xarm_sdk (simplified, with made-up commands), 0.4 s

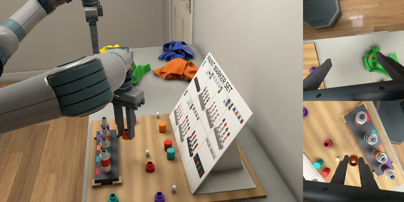R 531 -78 109, 0 0 -100, -75 66 0, 29. L 456 396 244, 0 0 -100, 0 100 0, 128. Camera 496 -974 746, 12 86 -50, 99 -16 -4
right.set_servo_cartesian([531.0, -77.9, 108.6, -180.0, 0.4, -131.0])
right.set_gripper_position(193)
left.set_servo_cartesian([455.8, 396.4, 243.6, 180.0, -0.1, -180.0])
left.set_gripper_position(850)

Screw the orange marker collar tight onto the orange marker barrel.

right.set_servo_cartesian([463.1, -41.9, 147.5, -179.9, -0.1, -110.7])
right.set_gripper_position(0)
left.set_servo_cartesian([456.1, 396.3, 243.4, 179.9, -0.1, -180.0])
